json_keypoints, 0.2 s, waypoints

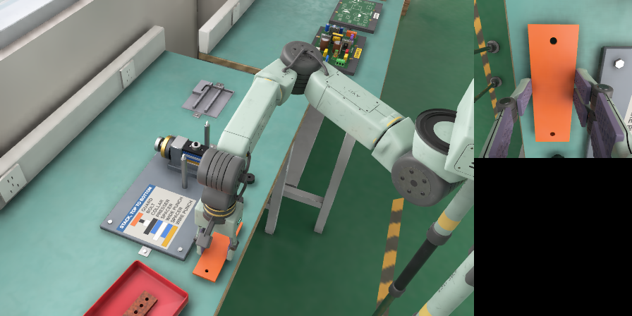R 565 247 28, 0 0 -100, 99 10 0, 51. Base. Camera 344 685 806, 28 -64 -71, -89 -46 6
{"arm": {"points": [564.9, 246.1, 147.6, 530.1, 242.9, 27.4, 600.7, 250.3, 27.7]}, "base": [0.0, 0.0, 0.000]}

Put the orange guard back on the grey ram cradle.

{"arm": {"points": [574.2, 238.0, 192.7, 541.8, 234.8, 72.8, 605.9, 241.4, 72.6]}, "base": [0.0, 0.3, 0.000]}
